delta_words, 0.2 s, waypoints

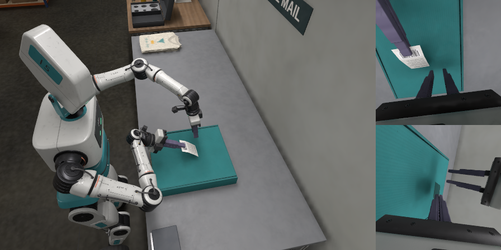R -22 1022 768, 85 50 18, 48 -87 11, 0. L 46 1024 857, 11 99 2, -21 0 98, 30. Base. Camera 1181, 1 75 67, 100 -1 0

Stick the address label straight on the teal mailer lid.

R right 8 down 3 away 2 tipaway 0 open 4 L right 0 B500500500
